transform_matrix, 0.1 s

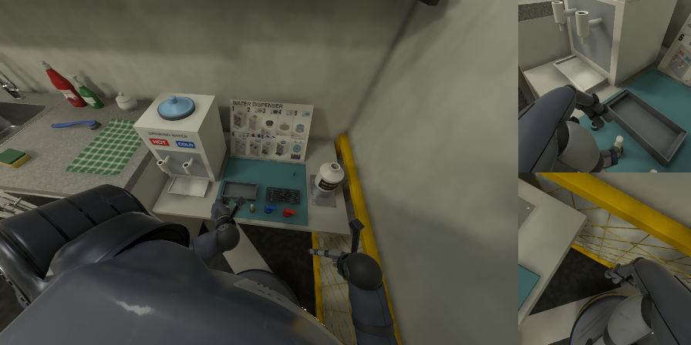R 326 -104 121, 6 58 -81, 36 -77 -53, 96, tips 15 -12 123, 21 106 124, 4 106 125, -13 107 122, -28 104 102. L 335 276 112, 62 -4 -79, -7 -100 0, 33, tips 15 -23 124, 24 -71 126, 7 -71 125, -10 -40 66, -22 -39 60. Base. Head 28 54. Camera 114 34 764, 52 28 -81, 47 -88 0
right matrix: 0.931 0.361 0.056 0.326 0.263 -0.768 0.583 -0.104 0.254 -0.528 -0.810 0.121; gripper: 0.096; thumb: 0.015 -0.012 0.123; index: 0.021 0.106 0.124; middle: 0.004 0.106 0.125; ring: -0.013 0.107 0.122; little: -0.028 0.104 0.102
left matrix: 0.786 -0.067 0.615 0.335 -0.054 -0.998 -0.041 0.276 0.616 -0.001 -0.787 0.112; gripper: 0.033; thumb: 0.015 -0.023 0.124; index: 0.024 -0.071 0.126; middle: 0.007 -0.071 0.125; ring: -0.010 -0.040 0.066; little: -0.022 -0.039 0.060
base: 0.000 0.000 0.000
head: 0.489 0.944

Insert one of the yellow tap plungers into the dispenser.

left matrix: 0.790 -0.076 0.609 0.342 -0.058 -0.997 -0.049 0.281 0.611 0.003 -0.792 0.099; gripper: 0.027; thumb: 0.015 -0.027 0.124; index: 0.024 -0.068 0.125; middle: 0.007 -0.068 0.125; ring: -0.010 -0.040 0.065; little: -0.021 -0.039 0.060
head: 0.487 0.944
